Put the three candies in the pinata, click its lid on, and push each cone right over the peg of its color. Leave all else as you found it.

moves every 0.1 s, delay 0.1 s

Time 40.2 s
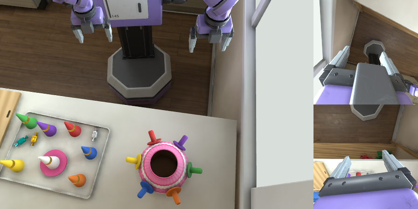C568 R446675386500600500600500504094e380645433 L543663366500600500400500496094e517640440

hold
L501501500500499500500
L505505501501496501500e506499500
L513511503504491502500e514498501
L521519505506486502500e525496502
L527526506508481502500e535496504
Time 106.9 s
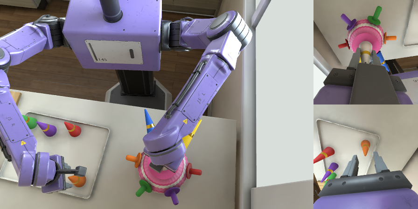C568 R428696267500600500521500402046e385638339 L506677277501600500415501553033e548623349

R500543502 L500508501
R500549500500500500497
R500545499
R501535499
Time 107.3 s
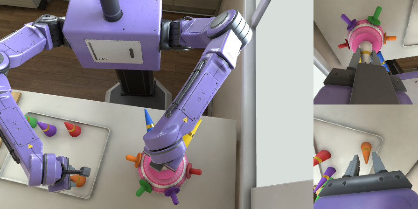C568 R428708268500600500521500402039e382643336 L506677277500600499415501553033e549623350

R501520500
R500509500
hold
R500500499500500500496
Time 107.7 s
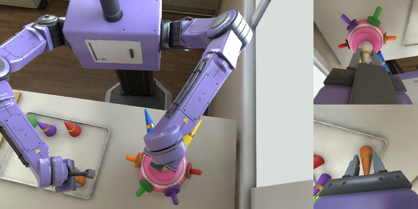C568 R429717267500600500521500402039e381647335 L506677277500600499415500553033e549623350

hold
R500500499500500500496
R500500500
R500500500500500500496
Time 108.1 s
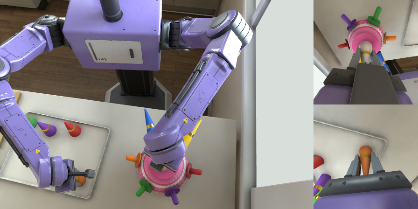C568 R429717267500600500521500402032e381647335 L506677277500600499415501553033e549623350

hold
R500497499500500500496
R501483499500500498500
R501465499499501496505
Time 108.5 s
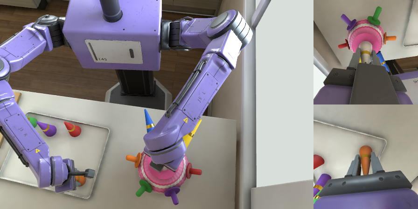C568 R428717268500600500521500402031e381647335 L506677277500600499415501552033e549623350

R502447499499502493500e496480513
R504438501498503489500 Le503504497
R509438504498504485500
R515446508498505481500
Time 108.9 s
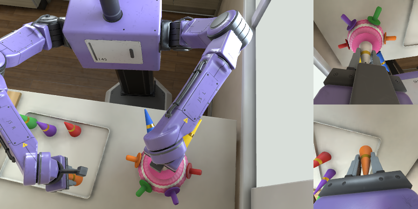C568 R429701267508600498519497402031e379641339 L506677277500600499415501552033e549623349

R520464513499506478500
R524480517499506477500
R527492520500506476500
R528496520499506476500
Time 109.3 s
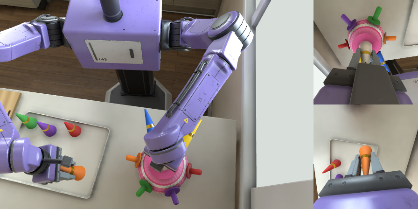C568 R436686272531595494511490401031e371640344 L506677277500600499415501553033e549624349

R528498520500506476500
R528498520499506476500
R527498520499506476500
R527499520499506476500
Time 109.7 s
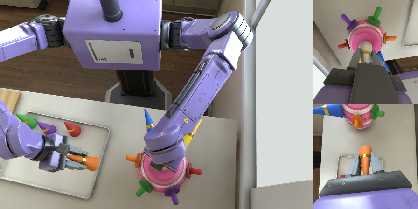C568 R445685279556582490500488401031e359646347 L506677277500600499415501553033e549624349

R526501518500505476500
R524504515500505476500
R521510510500504476500
R518515505501504477500
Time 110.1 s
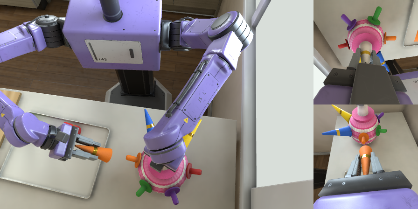C568 R454685285574565485491488401031e351655350 L506677277500600499415501553033e549624349

R514517501501503480500
R510515499501502484500
R505510498500502490500
R502505499500501495500
